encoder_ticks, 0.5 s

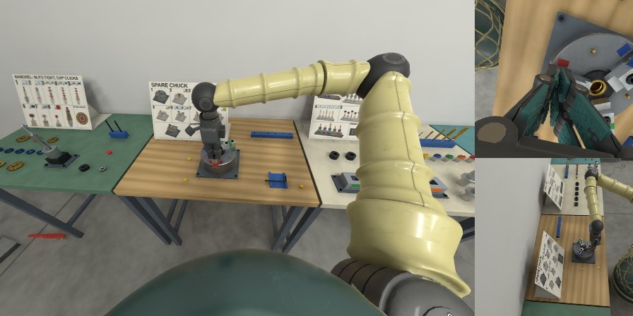R joints 112 38 77 121 -75 -82 8, 595 -51 990, 1 0 -100, 95 -31 1, 3. Torso joints 575. Base. Head -15 45. Camera 129 -22 1426, 68 -18 -71, -26 -97 0
3320,2481,2927,3421,1194,1112,2139,3,575,0,0,2048,1878,2560

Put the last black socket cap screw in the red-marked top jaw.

3323,2480,2928,3421,1196,1112,2139,0,575,0,0,2048,1879,2559
